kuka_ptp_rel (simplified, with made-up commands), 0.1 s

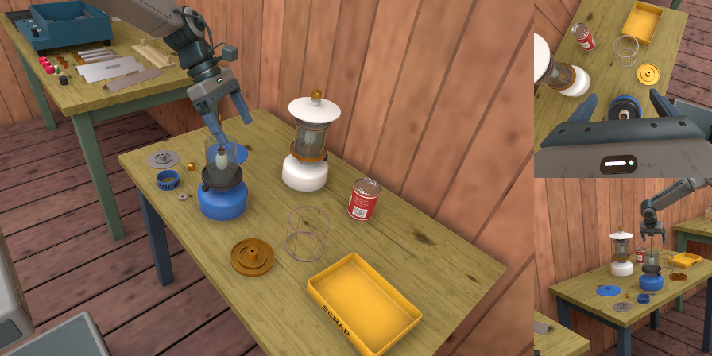R joints 7 34 20 92 -52 60 -75, 647 -38 252, 20 -50 -84, -92 -39 1, 95. Torso joints 403. Base. Camera 257 -586 661, 52 58 -63, 77 -64 5

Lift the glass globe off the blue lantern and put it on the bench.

PTP_REL {A1 -0.90, A2 0.19, A3 0.07, A4 0.74, A5 -0.32, A6 -0.26, A7 1.14}
